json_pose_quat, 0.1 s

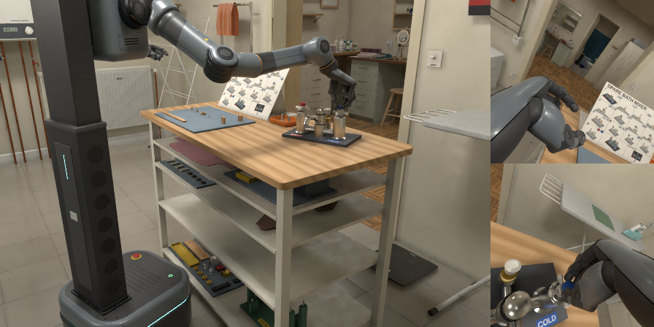R 537 -662 990, -1 -1 -100, 76 -65 -1, 10, tips 16 30 124, 25 58 124, 6 56 125, -14 43 56. L 587 358 1109, 19 -91 -38, -98 -21 0, 19, tips 17 -22 124, 26 -71 125, 6 -44 75, -13 -40 67. Base. Camera -808 -1314 1288, 73 60 -34, 63 -78 -1
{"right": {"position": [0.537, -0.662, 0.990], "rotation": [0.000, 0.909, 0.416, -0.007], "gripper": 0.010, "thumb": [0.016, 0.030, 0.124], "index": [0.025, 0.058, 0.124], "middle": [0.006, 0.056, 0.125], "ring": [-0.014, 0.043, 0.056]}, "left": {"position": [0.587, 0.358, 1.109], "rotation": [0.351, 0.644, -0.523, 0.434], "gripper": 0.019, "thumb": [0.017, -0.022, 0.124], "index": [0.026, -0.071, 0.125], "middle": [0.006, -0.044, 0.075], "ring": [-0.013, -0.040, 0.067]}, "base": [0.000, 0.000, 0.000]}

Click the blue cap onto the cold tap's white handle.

{"right": {"position": [0.537, -0.661, 0.980], "rotation": [-0.001, 0.909, 0.416, -0.007], "gripper": 0.000, "thumb": [0.019, 0.049, 0.118], "index": [0.024, 0.049, 0.121], "middle": [0.006, 0.047, 0.121], "ring": [-0.013, 0.042, 0.057]}, "left": {"thumb": [0.017, -0.021, 0.123], "index": [0.026, -0.072, 0.125], "ring": [-0.013, -0.040, 0.066]}}
